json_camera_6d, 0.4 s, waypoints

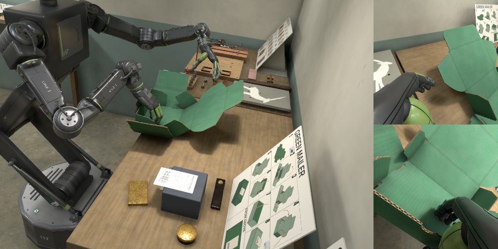R -165 -29 1248, -24 80 56, 96 28 1, 61, tips 15 13 125, 20 92 125, 4 87 125, -12 85 122, -27 83 111. L 76 -235 1411, -44 90 -4, -86 -40 33, 96, tips 15 12 123, 21 -106 124, 4 -106 125, -13 -107 121, -28 -104 102. Base. Camera 1507, 10 -84 -54
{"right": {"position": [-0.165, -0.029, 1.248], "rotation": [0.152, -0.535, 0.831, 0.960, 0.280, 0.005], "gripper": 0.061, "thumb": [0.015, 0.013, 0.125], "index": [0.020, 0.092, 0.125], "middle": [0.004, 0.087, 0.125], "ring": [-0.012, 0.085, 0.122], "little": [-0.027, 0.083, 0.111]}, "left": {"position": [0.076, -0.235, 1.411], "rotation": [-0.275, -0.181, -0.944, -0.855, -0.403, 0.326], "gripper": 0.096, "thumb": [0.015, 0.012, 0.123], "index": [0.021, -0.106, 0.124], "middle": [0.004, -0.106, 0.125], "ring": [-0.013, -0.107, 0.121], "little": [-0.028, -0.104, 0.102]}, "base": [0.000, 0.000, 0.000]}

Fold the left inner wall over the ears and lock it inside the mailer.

{"right": {"position": [-0.169, -0.020, 1.253], "rotation": [0.149, -0.530, 0.835, 0.949, 0.314, 0.030], "gripper": 0.067, "thumb": [0.015, 0.007, 0.124], "index": [0.021, 0.088, 0.125], "middle": [0.004, 0.089, 0.125], "ring": [-0.012, 0.085, 0.122], "little": [-0.028, 0.086, 0.109]}, "left": {"position": [0.099, -0.180, 1.470], "rotation": [-0.098, -0.230, -0.968, -0.956, -0.248, 0.156], "gripper": 0.096, "thumb": [0.015, 0.012, 0.123], "index": [0.021, -0.106, 0.124], "middle": [0.004, -0.106, 0.125], "ring": [-0.013, -0.107, 0.121], "little": [-0.028, -0.104, 0.102]}, "base": [0.000, 0.000, 0.000]}
